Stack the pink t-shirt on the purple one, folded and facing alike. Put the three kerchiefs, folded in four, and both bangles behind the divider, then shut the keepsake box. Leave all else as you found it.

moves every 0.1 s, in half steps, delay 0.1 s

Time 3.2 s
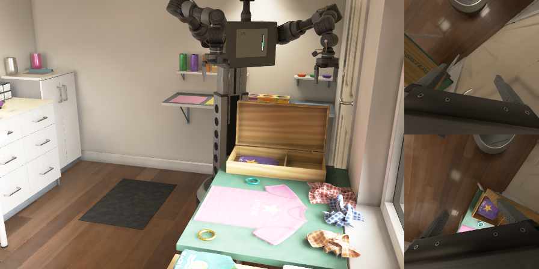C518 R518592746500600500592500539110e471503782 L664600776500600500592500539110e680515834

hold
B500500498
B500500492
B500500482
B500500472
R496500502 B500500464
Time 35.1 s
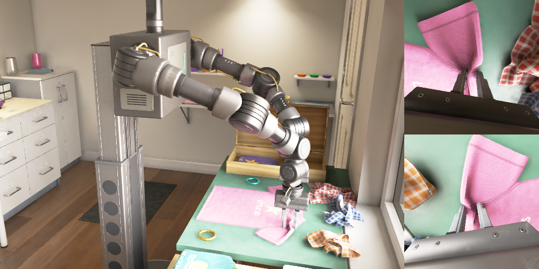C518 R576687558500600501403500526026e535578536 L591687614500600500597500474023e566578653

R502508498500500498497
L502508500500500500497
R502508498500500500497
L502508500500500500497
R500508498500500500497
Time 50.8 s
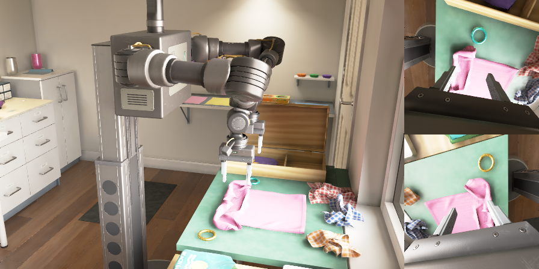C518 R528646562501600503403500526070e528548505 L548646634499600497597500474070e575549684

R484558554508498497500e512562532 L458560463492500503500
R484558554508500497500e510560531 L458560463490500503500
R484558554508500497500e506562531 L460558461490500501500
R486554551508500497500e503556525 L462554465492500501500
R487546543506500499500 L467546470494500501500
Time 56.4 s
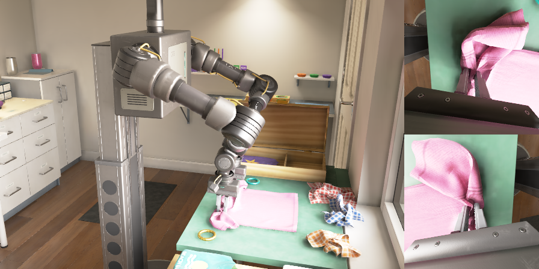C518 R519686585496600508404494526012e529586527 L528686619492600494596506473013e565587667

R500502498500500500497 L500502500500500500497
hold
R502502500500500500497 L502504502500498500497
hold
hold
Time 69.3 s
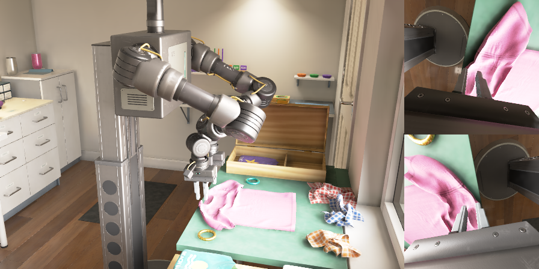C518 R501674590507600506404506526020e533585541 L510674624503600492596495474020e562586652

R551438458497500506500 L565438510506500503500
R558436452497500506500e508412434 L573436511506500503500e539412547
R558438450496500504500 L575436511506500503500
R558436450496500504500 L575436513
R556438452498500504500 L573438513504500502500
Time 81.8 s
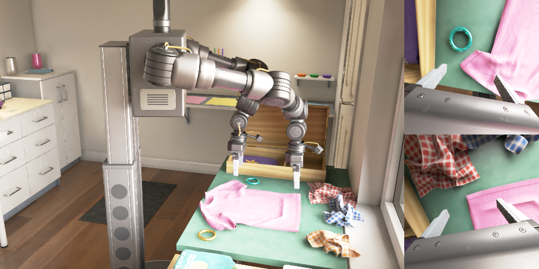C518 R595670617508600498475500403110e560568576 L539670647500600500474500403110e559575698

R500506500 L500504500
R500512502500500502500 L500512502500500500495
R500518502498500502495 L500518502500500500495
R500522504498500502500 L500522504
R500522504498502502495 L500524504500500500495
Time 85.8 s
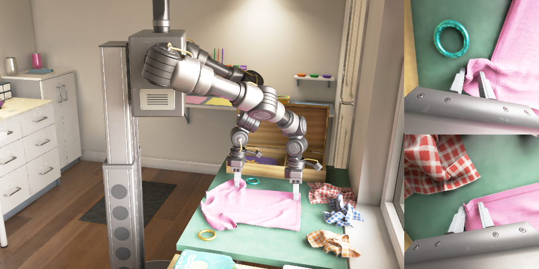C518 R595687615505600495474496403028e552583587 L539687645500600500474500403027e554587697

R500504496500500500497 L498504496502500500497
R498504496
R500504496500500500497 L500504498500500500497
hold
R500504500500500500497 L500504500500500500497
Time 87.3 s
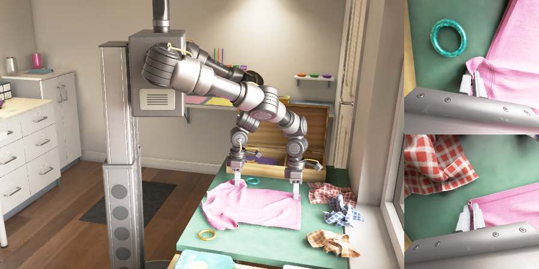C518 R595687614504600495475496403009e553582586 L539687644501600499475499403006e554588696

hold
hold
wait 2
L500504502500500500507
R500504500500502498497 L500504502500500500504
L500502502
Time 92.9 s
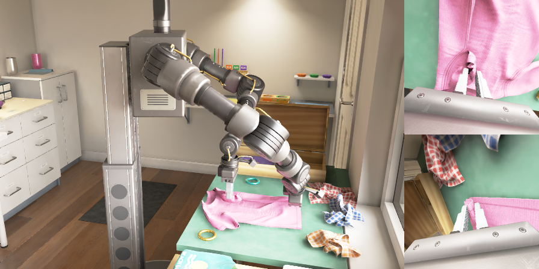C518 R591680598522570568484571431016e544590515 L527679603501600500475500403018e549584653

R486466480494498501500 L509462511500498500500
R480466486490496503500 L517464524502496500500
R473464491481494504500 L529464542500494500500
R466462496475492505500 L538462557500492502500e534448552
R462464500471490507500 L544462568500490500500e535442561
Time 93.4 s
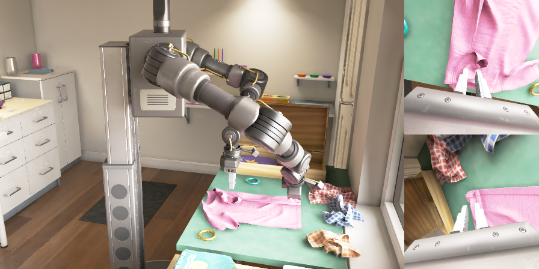C518 R586670593518577561485564425016e546578509 L531669609501600500477500403018e556575661

R460464501469490506500 L546462570500490500500e532446570
R460462499469490506500e535440528 L544464568500490500500
R460462499469490506500e536438536 L548462568500490500500
R460462499469490506500 L546464570500490500500
R460462499469490506500 L546464570500490500500
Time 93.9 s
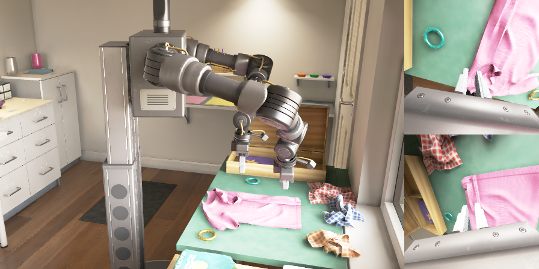C518 R577662593511590542488544411016e552566514 L542661625501600500485500401018e561566676

R460460499469488506500 L546464570502490500500
R460460499469490506500 L546462568502490502500
R460460499469490506500 L546462568500490500500
R460462497469490506500 L544464568500490500500
R464464498473490505500 L541466561500490500500
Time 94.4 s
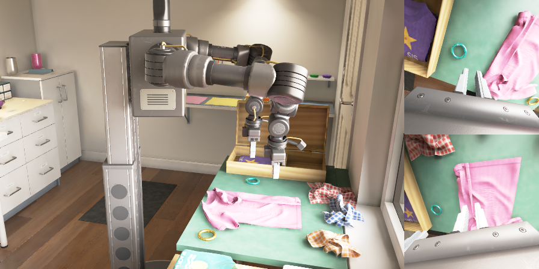C518 R566651592503599516496516401016e561550530 L555650644501600500495500400018e562555700

R470468498477492505500 L534472552500492500500
R480478500483496504500 L524480535
R488490501490498503500 L512490518502498500500
R494496499 L505496505
hold
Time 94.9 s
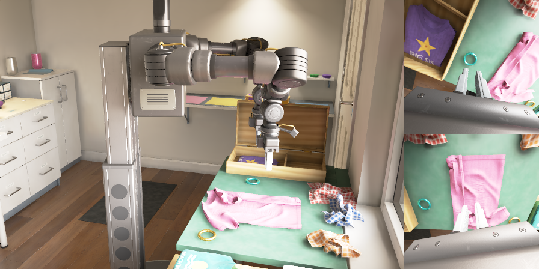C518 R561645592500600501501501400016e563545539 L561645654500600500500500400018e561551708

hold
hold
L500500502
hold
hold
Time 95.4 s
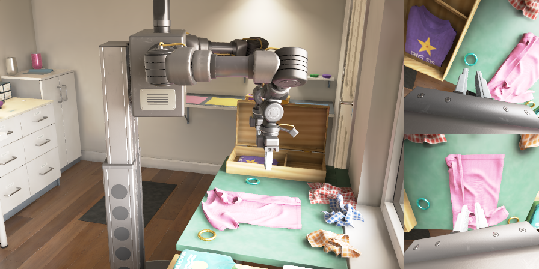C518 R561645592500600500501500400016e563545539 L561645654500600501500501400018e561551708

B500500494
B500500483
B500500467
R500500496 L500500496 B500500453
L501498494500500500500 B500500441
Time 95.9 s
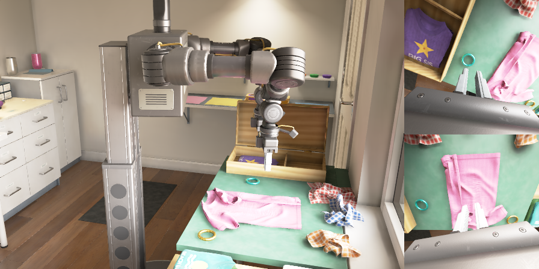C518 R559645588500600500496500400016e559545535 L563645649500600500496500400018e565551703

R498500496 B500500432
R498500498 B500500426
L498500500 B500500423
R498500500 B500500424
B500500427
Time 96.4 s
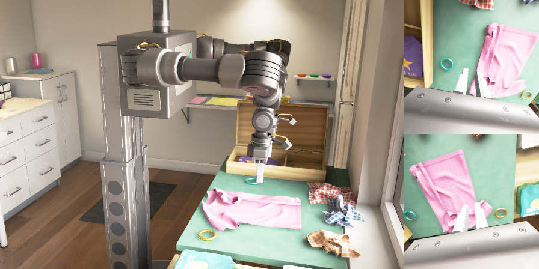C518 R546645559500600500470500405016e529545507 L566645618500600500469500405018e584551666

B500500434
B500500444
B500500455
B500500470
R502500502 L502500504 B499500485
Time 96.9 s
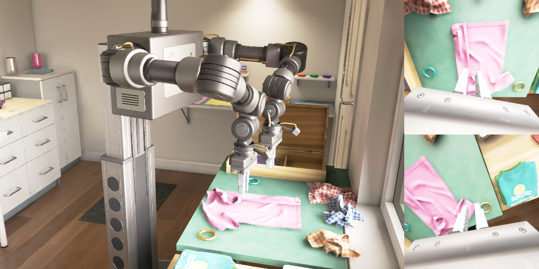C518 R531645541500600501451500413016e506545494 L563645594500600500450501413018e590551641

R504500504
L502500504
hold
hold
hold
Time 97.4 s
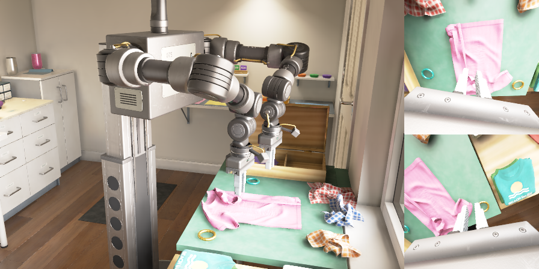C518 R530645541500600500449500414016e505545494 L562645593500600500449500414018e590551640

R498502502500500500514 L500502496500500500512
R499506506500498500500 L505506493500498500500
R496516514500494500500 L513516479500494498500
R496526520500490500500 L522526464500490496500
R493534525500486500500 L528536447500486496500
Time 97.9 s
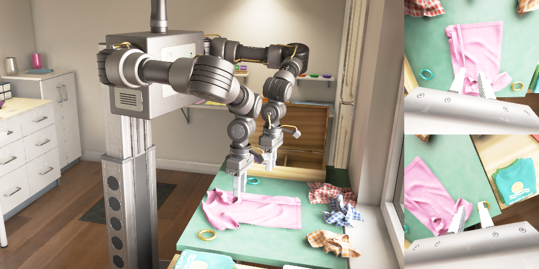C518 R530647542500600500451500413030e506546495 L564646591501600500450501413030e589552639

R493540529500484500500 L533540439500484496500
R492544533500482500500 L536544436498482496500
R492544535500482500500 L536544436499482494500
R492544533500484500500 L536544438499482494500
R490544533500484500500 L536546438501484494500
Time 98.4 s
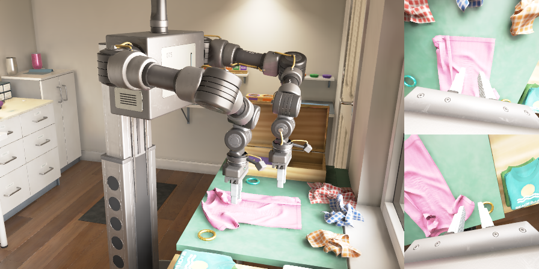C518 R528657549500600500463500407030e510555501 L572657577504600501463502407030e584559627

R493544527500486498500 L533546445498486496500
R495544524500488498500 L526546453498490496500
R496544518 L520544466498494496500
R498544514500498500500 L513544475
R499544512e504530519 L508544481500498500500
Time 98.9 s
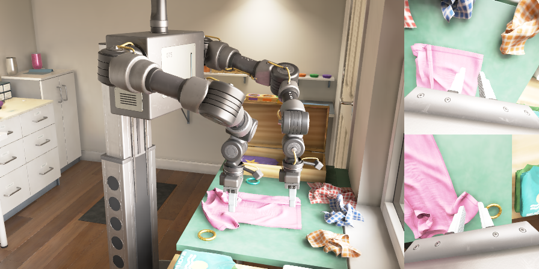C518 R526668556500600500474500404030e512565507 L580668564507600502473504404030e575568615

R499544512 L506544483
R501538508 L506540487
R501532506 L505532489
R500520504 L505520493
R498512502 L502512496
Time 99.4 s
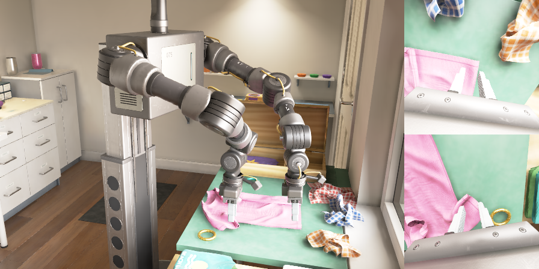C518 R526679558500600500474500403030e513572511 L581679560507600502474504403030e567576609

hold
hold
hold
R500504502 L500504500
R498508502 L500508500
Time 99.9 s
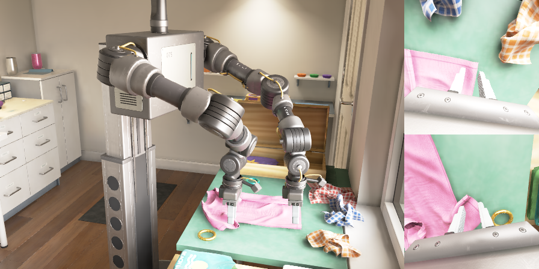C518 R526680558500600500474500403030e513574511 L582680559507600502474504403030e566577608

R496516500 L500516500
R496522500 L502520500
R494526499 L500526500
R494524499 L498524500498500498500
R496518500 L498518500
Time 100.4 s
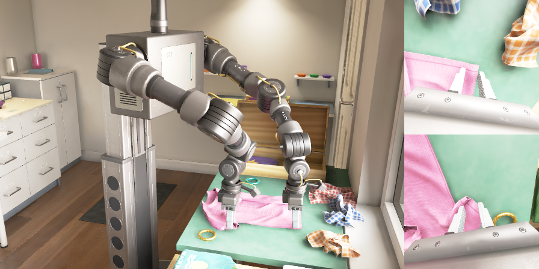C518 R525685558500600500474500403030e512577512 L582685559507600502474504403030e563581607

R498514502 L502514502
hold
hold
hold
hold
R500504500500500500497 L500502502500500500497
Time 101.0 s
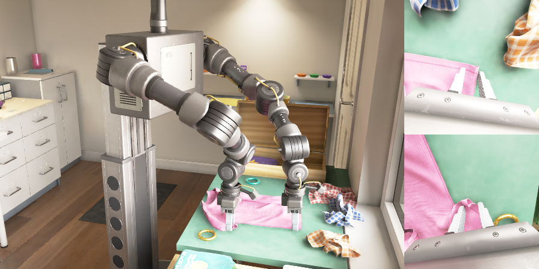C518 R525687558500600500474500403030e511579512 L582687559508600501474503403030e561583606

R500504502 L502502502
R500504504 L502504504
R500504504500500500497 L502504504500500500497
R502504504
R502504504500500500497 L502504504500500500497
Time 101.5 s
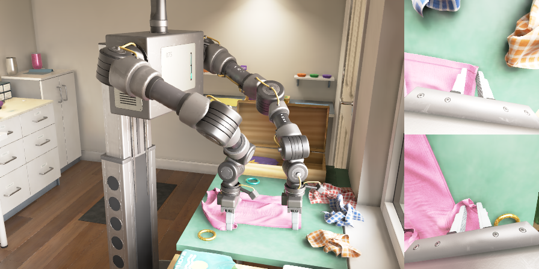C518 R525687559501600500474500403024e511579512 L582687560508600501474503403024e562583607

hold
R502504504500500502497 L502504504500500502497
R502504504 L504504504
R502504504500500500497 L504504504500500500497
hold
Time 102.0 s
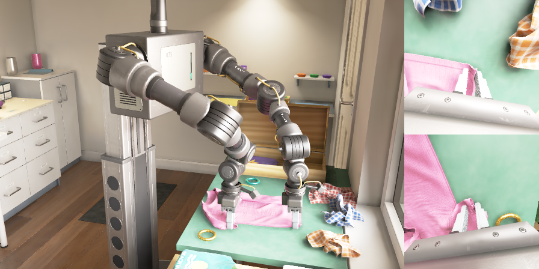C518 R525687560500600500474500403016e512579513 L582687561508600502474503403016e563583608

R500504504500500500497 L502504504500500500497
R502504504
R502504504500500500497 L502504504500500500497
R502504504 L501504506
R500504504500500500497 L502504504500500500497
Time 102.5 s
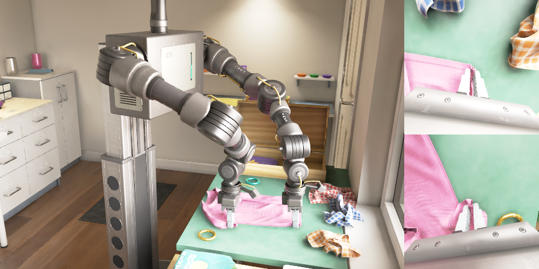C518 R525687561500600500474500403010e512580514 L582687561508600502474504403009e563582608

L502504504
R500504500500500502497
hold
R500504500
hold
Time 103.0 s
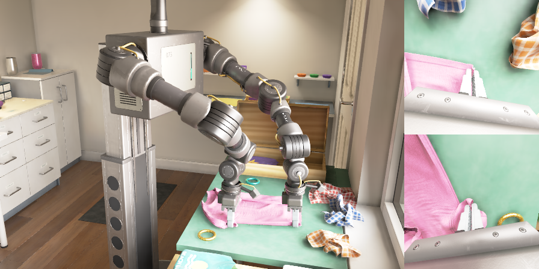C518 R525687561500600500474500403004e512580515 L582687562508600502474504403005e564582609

hold
R500502500500500500504 L502504502498500500497
R500498502 L502502502
R502488504 L502496504498500502500
R503478506 L502490504496500502504
R505466511 L504484504494500501500
R504462517 L503480506490500503500
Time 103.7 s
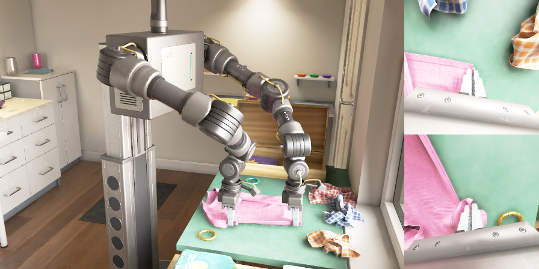C518 R526685562500600500474500403004e513578515 L583686562507600500474502403003e567581612

R506464521 L503480508487502505500
R509468525 L505482511485502504500
R511476529 L505488513483500504500
R510480535 L504490515481500506500
R510482537 L504492517479500506500e537496563
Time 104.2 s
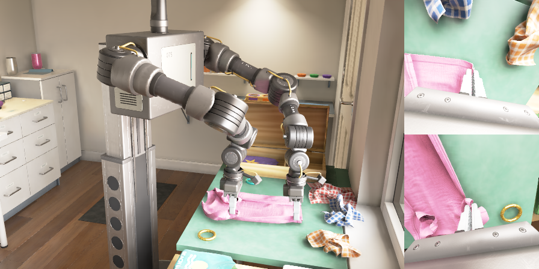C518 R528676568500600500474500403004e517573519 L584682565504599487474489404004e579578626

R511480540 L504492519479500506500e534494566
R512482538e518486534 L504490519479502506500
R511482540e518486536 L504492519479502508500
R511484540e516490538 L504494517479502508500
R511488540 L504496517479500506500
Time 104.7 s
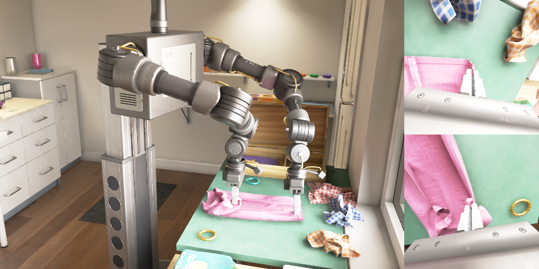C518 R530672577500600500474500403004e521570526 L585680569500596471474472408004e585577640

R511494540 L504496517479500506500
R512502538 L504500519481500506500
R514510538 L504504519481502506500
R513514540 L504506517481502506500
R511514540e502522536 L504508519479500506500
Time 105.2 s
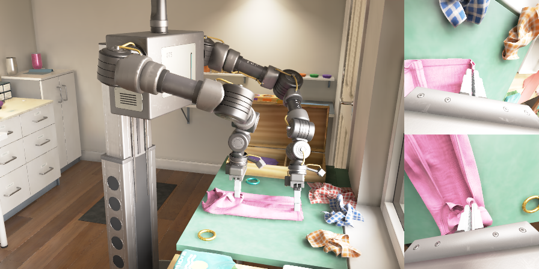C518 R534671588500600500474500403004e523572538 L586679574494589454475454415004e588581657

R511514540e498532536 L504506519479500506500
R512518538e496532534 L504506519481500506500
R512522534 L504506515481502506500
R510526531500500498500 L502512514481502506500
R511528529e492530531 L502512514481500506500
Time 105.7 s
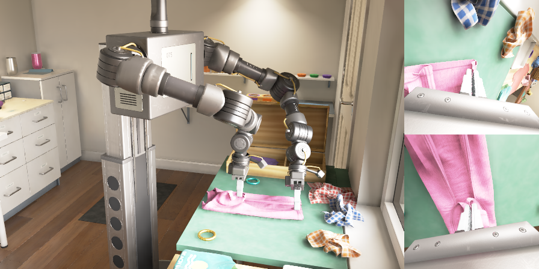C518 R537675597500600500474500403004e523577545 L587681578490580441477441423004e587585667

R509528525e489534527 L501512512483500504500
R506524519e489530521 L501508510485500504500
R505516513e494518515 L502506504490500503500
R501508506 L502504504494500501500
R502502502
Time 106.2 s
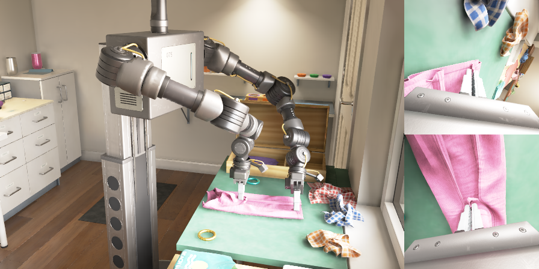C518 R539682603500600500474500403004e521584552 L587684581487571431479430432004e584591674

hold
hold
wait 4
R498500500500500500512 L500500500500500500512
hold
R500500500
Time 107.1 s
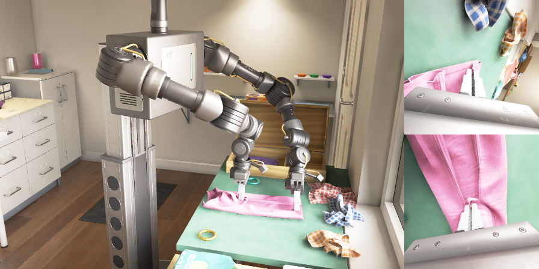C518 R539682603500600500474500403006e521584552 L588684581487570430479429432009e584591674

hold
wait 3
L500500502
L500498504
R498496500 L500496504
R498492502500502502500 L501492508
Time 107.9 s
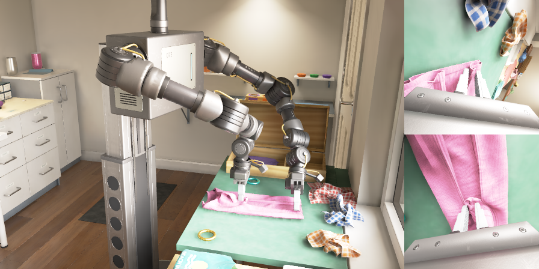C518 R539682603500600500474500403016e521584552 L587683581487570430479429432016e584591674

R500484500 L503484512
R500474500 L506476519502500500500
R500466500 L507470523
R500464498 L505468525
R497464494500506500500 L501468526502496502500
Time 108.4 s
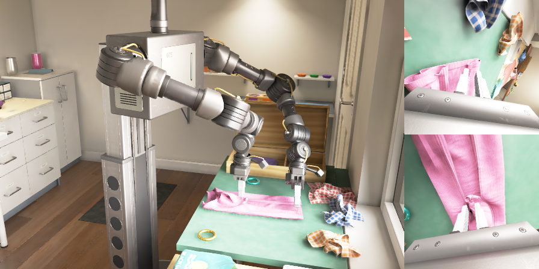C518 R539677603500600500473500404016e522582551 L588679585487571431479430432016e585587679

R491468487500514500500 L493470521505492505500
R485474476500522500500 L482474518509486505500
R482478468500530500500e499488460 L472478515513480506500
R479480459500536500500e501478456 L468480512515476506500
R477482459500540500500e501470454 L468480512515474508500
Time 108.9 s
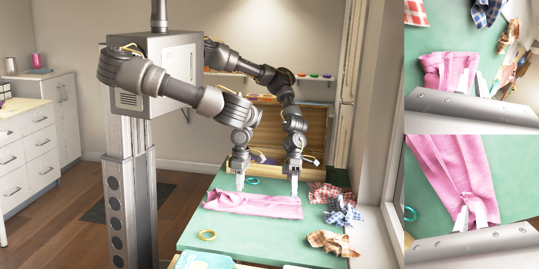C518 R536670599500600500460500408016e523578545 L586672590491575434489434426016e586582686

R475482459500540500500e501468456 L466480512515474508500
R475482459500540502500e497476457 L464480512517474508500
R475482459500540502500e495482457 L462482512517474508500
R475482459500540500500e496474461 L462482512517474508500
R477482459500540500500e496470461 L462482514517474508500
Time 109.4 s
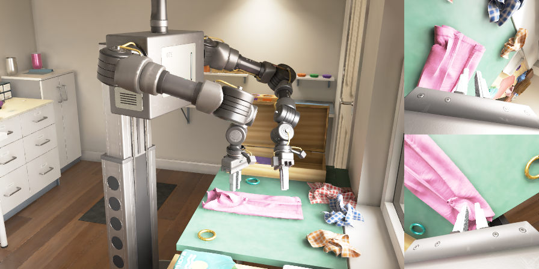C518 R530665588500600500431500428016e522572533 L577667594500583444511445417016e587578687

R477482459500540500500 L464480512517474508500
R477482459500540502500e491478459 L464480514517474508500
R475482459500540502500e493470461 L464480514517474508500
R475482459500540500500e490474463 L464480512517474508500
R475482459500540500500e486482462 L462482514517474508500
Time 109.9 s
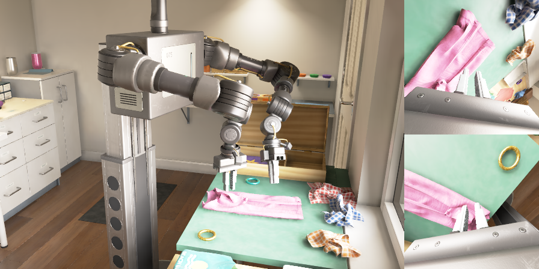C518 R524660578500600500410500457016e521565523 L568662597505590458534458416016e590575680

R477482457500540500500 L462480514517474508500
R477482457500540502500 L462480514517474508500e508470430
R477482459500540502500 L462480514517474508500
R477482459500540500500 L462480514519474508500
R474482461500538500500 L462480516519472508500
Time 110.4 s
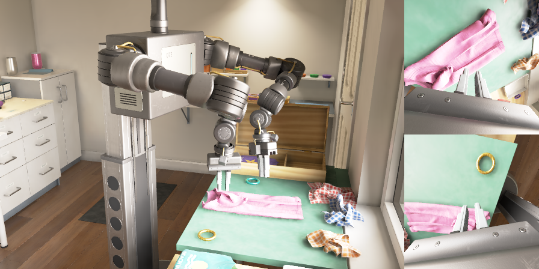C518 R518656567500600500400500491016e516561512 L558657600507596472555473421016e592569664

R476482461500538500500e480478463 L462480516517472508500
R477482459500540500500e485460470 L460480513517474508500e494468433
R477482459500540500500e482460468 L460480513517474508500e492456429
R475480459500540502500 L462478514517474508500e490452432
R476484461500538502500 L464480514517474508500e488464444
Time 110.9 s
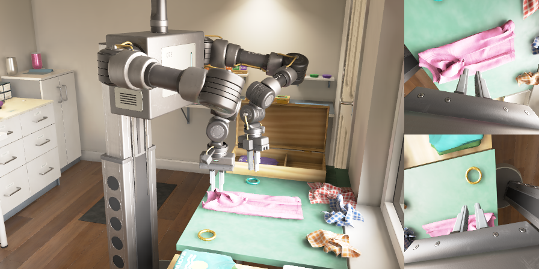C518 R512651557500600500403500526016e511554503 L549652604505599488573489433016e591561646

R480486465500532500500 L466482512515478508500e487470454
R485488474500524500500 L475486509511482505500e492470465
R492492485500514500500 L485492506508490503500e493474473
R495496493498508502500 L494496503504494502500e496480485
hold
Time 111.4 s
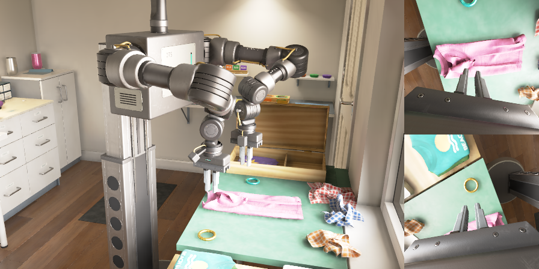C518 R508648549500600501413500549016e505551495 L542648607501600500584499446016e588552635

R502500500500500500500
hold
R500500500 L498500500
hold
hold
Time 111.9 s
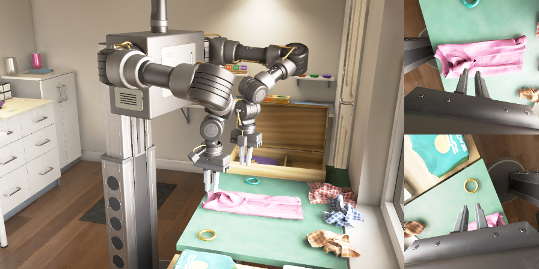C518 R508648549500600500414500550016e505551495 L541648607500600500585500447016e588551635

B500500503
B500500515
B500500534
R502500502 L502500502 B500500552
L503500506 B500500562
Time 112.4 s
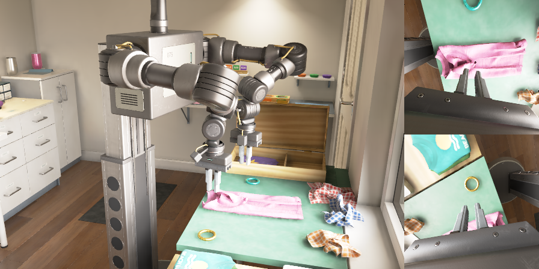C518 R510648551500600500412500547016e511551497 L542648610500600500587500451016e587551640

B500500566
R500498502 B500500563
B500500554
B500500539
B500500520
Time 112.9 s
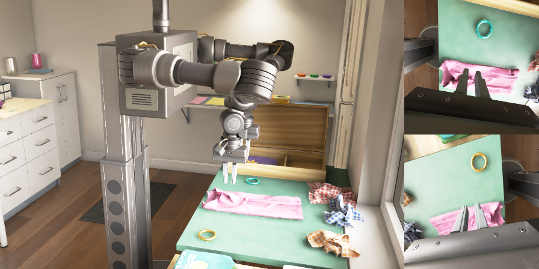C518 R525647567500600500403500525016e539551515 L542648633500600500596500472016e579551673

L498500496
R498500496
hold
hold
R500500502
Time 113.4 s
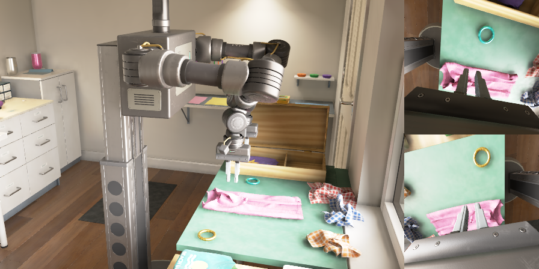C518 R526647568500600500403500523016e540551516 L542648634500600500597500474016e578551674

hold
hold
hold
R496502500500500500520 L497504494500500500540
R492504499502500498500 L496510485500500500540
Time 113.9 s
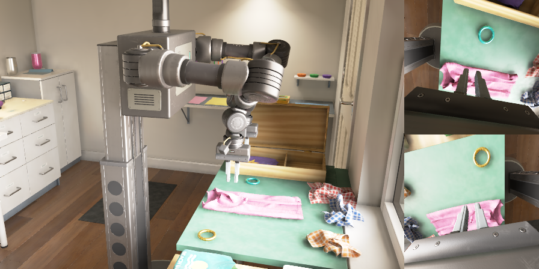C518 R526647568500600500403500523016e540551516 L542648634500600500597500474016e578551674

R484510498 L489524471498500500540
R478516495504502496500 L485534454498500500540
R475520493505502495500 L480542445498500502536
R471520493505502495500 L481544441496500502500
R470520495504502496500 L481546441
